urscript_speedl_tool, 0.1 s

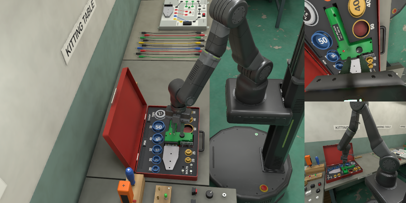R 18 1100 858, -6 98 -20, 95 0 -30, 26. Base. Camera 1191, -7 72 69, 100 9 0

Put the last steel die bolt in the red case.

speedl(in_tool([0.183, -0.134, -0.041, 0.00, 0.00, 0.00]), a=5)
rq_move(194)
set_base([0.000, 0.000, 0.00])
